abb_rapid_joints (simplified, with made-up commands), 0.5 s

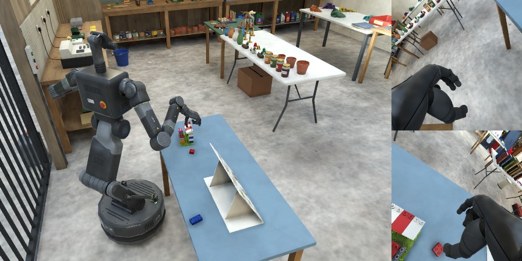R joints -21 37 17 134 11 -95 58, 291 -432 192, 0 0 -100, 64 -77 0, 47, tips 15 4 123, 15 89 124, 6 43 74, -10 40 66, -21 39 60. L joints -14 60 1 119 58 -55 -1, 361 339 172, 0 0 -100, -91 42 0, 41, tips 15 -19 124, 24 -74 125, 6 -75 125, -10 -40 66, -21 -39 60. Torso joints 389. Base. Camera -1116 -1297 1260, 71 43 -56, 50 -87 -3
T_ROB_R: MoveAbsJ [-20.9,37.2,17.1,133.6,11.1,-94.5,57.7], v10, fine, tool0;
T_ROB_R: g_MoveTo 47.0;
T_ROB_R: Set_thumb [14.9,4.1,123.1];
T_ROB_R: Set_index [15.0,88.8,124.4];
T_ROB_R: Set_middle [6.3,43.4,74.3];
T_ROB_R: Set_ring [-9.7,40.0,66.3];
T_ROB_R: Set_little [-21.5,39.0,59.7];
T_ROB_L: MoveAbsJ [-13.6,59.9,0.7,118.9,58.2,-55.2,-0.9], v10, fine, tool0;
T_ROB_L: g_MoveTo 40.5;
T_ROB_L: Set_thumb [15.2,-18.9,123.9];
T_ROB_L: Set_index [23.6,-74.2,125.1];
T_ROB_L: Set_middle [5.9,-74.6,125.3];
T_ROB_L: Set_ring [-9.8,-40.3,66.3];
T_ROB_L: Set_little [-21.4,-39.1,59.5];
Set_torso [389.3];
Set_base [0.0,0.0,0.0];

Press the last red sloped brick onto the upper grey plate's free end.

Stop;
